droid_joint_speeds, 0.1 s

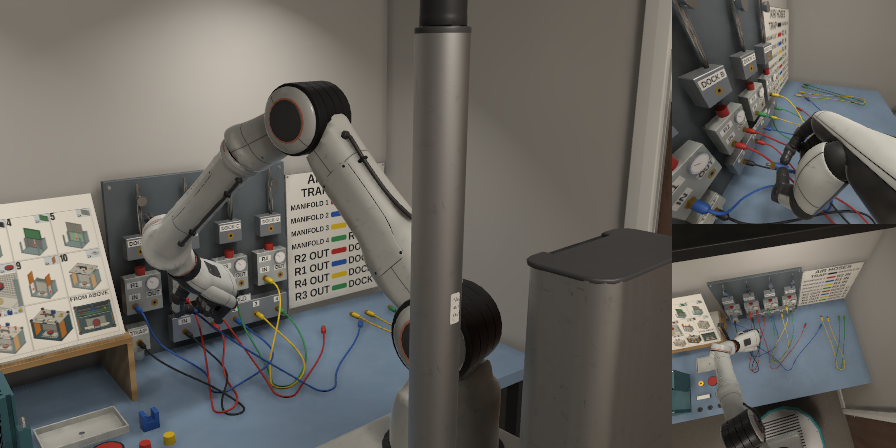R joints -14 34 97 136 -56 -3, 761 17 138, 55 5 -83, -7 -99 -11, 0, tips 25 51 155, 27 78 157, 9 65 89, -15 61 79, -31 59 72. Torso joints 579. Base. Camera -507 652 689, 75 -61 -25, -63 -77 -1

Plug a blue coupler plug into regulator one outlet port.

[-0.13, 0.34, -0.59, 0.28, -0.26, -0.11, 1.00, 0.000, 0.000, 0.000, 0.000, 0.000, 0.000, 0.000, 0.000, 0.000, 0.000, 0.000, 0.000, 0.000, 0.000, 0.000, 0.000, 0.000, 0.000, 0.00]
